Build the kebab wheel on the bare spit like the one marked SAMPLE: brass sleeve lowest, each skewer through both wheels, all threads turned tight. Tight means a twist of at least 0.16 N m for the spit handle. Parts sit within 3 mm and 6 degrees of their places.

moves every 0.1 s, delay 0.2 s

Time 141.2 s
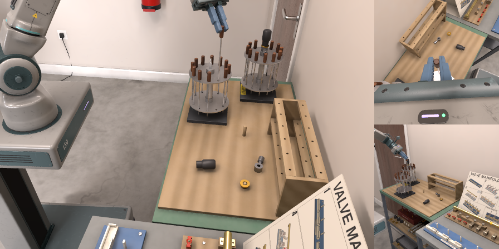C538 R528587471533570437411501454011e434522467

R500522500
R500532500
R500540500
R500545500e514511505
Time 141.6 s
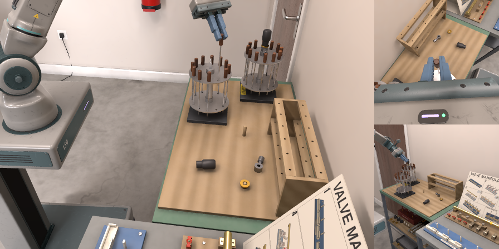C538 R528596471533570437411501454011e436524468

R500543500501500500500
R500534500
R499523500
R499518500
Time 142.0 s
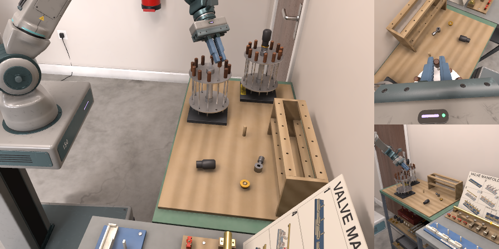C538 R528614471533570437411501454011e441528471

R500518500
R500516500
R500512500
R500506500
